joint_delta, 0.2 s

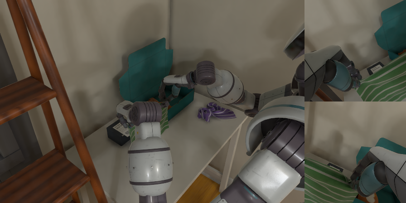R joints 56 25 -38 130 15 -94 52, 647 -18 278, 25 20 -95, 97 3 26, 0, tips 22 51 151, 30 70 154, 6 69 153. L joints 40 37 -7 133 34 -87 33, 638 233 292, 25 -17 -95, -96 4 -26, 0, tips 22 -50 154, 33 -63 155, 6 -63 155. Torso joints 497. Base. Camera 7 776 999, 55 -60 -58, -74 -67 -1

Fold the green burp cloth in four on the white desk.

R497503490482486521503500t502517493i499485494m501496498 L504495487486479507499500t503474489i496517493m501508496 B500500500
